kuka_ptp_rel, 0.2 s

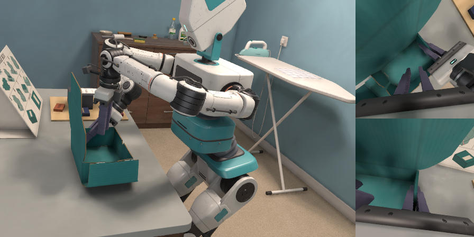R joints 100 22 -107 115 -128 82 -75, 518 -61 37, 64 -5 -76, -7 -100 0, 8. L joints 103 21 -87 87 103 -91 30, 480 40 123, 2 -12 -99, -60 -80 8, 28. Torso joints 197. Base. Camera 816 1096 625, -48 -80 -37, -88 46 14

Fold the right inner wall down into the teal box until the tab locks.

R: GRIP(5.5)
L: PTP_REL {A1 0.03, A2 -3.75, A3 -0.20, A4 -3.55, A5 -0.14, A6 0.65, A7 8.21}
L: GRIP(24.7)
